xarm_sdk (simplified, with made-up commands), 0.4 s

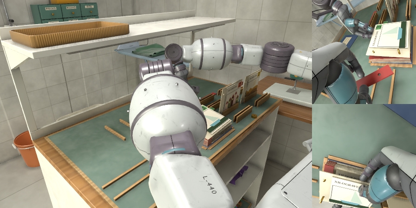R 623 294 95, -93 -13 -35, 36 -7 -93, 15, tips 23 53 151, 30 86 156, 5 91 156. L 482 490 114, 0 0 -100, -86 51 0, 9, tips 24 -36 133, 27 -77 135, 9 -55 81. Base. Camera -110 792 519, 83 -36 -43, -41 -91 -2
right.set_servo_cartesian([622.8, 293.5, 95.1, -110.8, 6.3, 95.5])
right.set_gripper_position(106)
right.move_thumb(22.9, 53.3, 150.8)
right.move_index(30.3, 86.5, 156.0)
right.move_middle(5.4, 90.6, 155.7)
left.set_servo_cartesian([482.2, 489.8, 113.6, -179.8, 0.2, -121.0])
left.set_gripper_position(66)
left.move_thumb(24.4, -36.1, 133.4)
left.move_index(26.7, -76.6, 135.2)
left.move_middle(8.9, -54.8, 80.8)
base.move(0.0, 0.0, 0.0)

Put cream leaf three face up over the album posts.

right.set_servo_cartesian([655.2, 295.8, 94.5, -114.1, 2.8, 88.7])
right.set_gripper_position(100)
right.move_thumb(22.4, 51.3, 151.8)
right.move_index(30.3, 87.5, 155.9)
right.move_middle(5.4, 86.6, 153.7)
left.set_servo_cartesian([498.0, 427.8, 110.7, -179.6, -1.3, -138.7])
left.set_gripper_position(0)
left.move_thumb(24.6, -39.5, 131.8)
left.move_index(27.3, -73.2, 133.8)
left.move_middle(8.9, -54.8, 80.7)
base.move(-0.1, 0.2, 0.0)
